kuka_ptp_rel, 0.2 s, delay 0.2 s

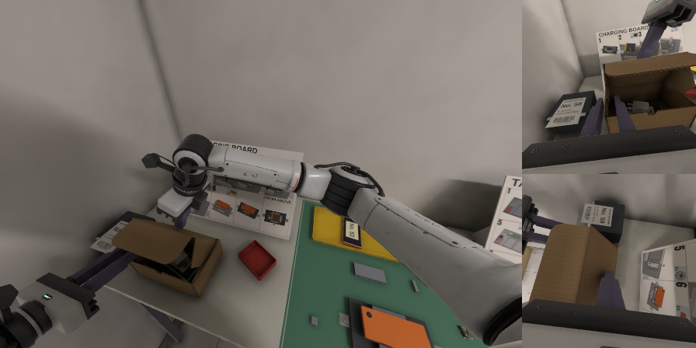R joints 77 8 -72 83 -112 80 16, 531 89 989, 24 33 -91, 81 -58 0, 0. L joints -10 58 -11 120 -115 16 -13, 507 218 956, 78 -55 -29, -57 -82 0, 26. Torso joints 396. Base. Head -18 35. Camera 154 -27 1383, 78 -25 -57, -31 -95 0

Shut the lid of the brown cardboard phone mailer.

R: PTP_REL {A1 -0.05, A2 0.02, A3 -0.02, A4 -0.02, A5 -0.02, A6 -0.06, A7 -0.04}
L: PTP_REL {A1 3.71, A2 -6.34, A3 3.80, A4 7.01, A5 -16.48, A6 21.21, A7 13.12}
L: GRIP(0.0)
